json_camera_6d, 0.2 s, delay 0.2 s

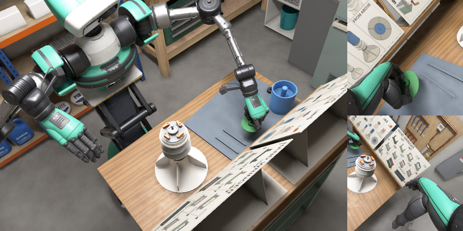R -255 79 853, 12 60 79, 85 34 -39, 96, tips 15 -12 123, 21 106 124, 4 106 125, -13 107 122, -28 104 102. L 317 35 1218, 13 60 79, -38 -71 60, 12, tips 17 -27 107, 18 -65 107, 7 -44 64, -10 -41 57, -21 -41 52. Base. Camera 1964, -12 -60 -79
{"right": {"position": [-0.255, 0.079, 0.853], "rotation": [0.505, -0.721, 0.474, 0.855, 0.343, -0.389], "gripper": 0.096, "thumb": [0.015, -0.012, 0.123], "index": [0.021, 0.106, 0.124], "middle": [0.004, 0.106, 0.125], "ring": [-0.013, 0.107, 0.122], "little": [-0.028, 0.104, 0.102]}, "left": {"position": [0.317, 0.035, 1.218], "rotation": [-0.916, 0.377, -0.140, -0.382, -0.706, 0.596], "gripper": 0.012, "thumb": [0.017, -0.027, 0.107], "index": [0.018, -0.065, 0.107], "middle": [0.007, -0.044, 0.064], "ring": [-0.010, -0.041, 0.057], "little": [-0.021, -0.041, 0.052]}, "base": [0.000, 0.000, 0.000]}

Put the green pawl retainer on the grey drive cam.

{"right": {"position": [-0.255, 0.080, 0.852], "rotation": [0.505, -0.721, 0.474, 0.855, 0.343, -0.390], "gripper": 0.096, "thumb": [0.015, -0.012, 0.123], "index": [0.021, 0.106, 0.124], "middle": [0.004, 0.106, 0.125], "ring": [-0.013, 0.107, 0.122], "little": [-0.028, 0.104, 0.102]}, "left": {"position": [0.241, 0.019, 1.146], "rotation": [-0.937, 0.334, -0.102, -0.326, -0.729, 0.602], "gripper": 0.000, "thumb": [0.017, -0.033, 0.104], "index": [0.019, -0.057, 0.104], "middle": [0.007, -0.045, 0.063], "ring": [-0.011, -0.042, 0.057], "little": [-0.021, -0.041, 0.052]}, "base": [0.000, 0.000, 0.000]}
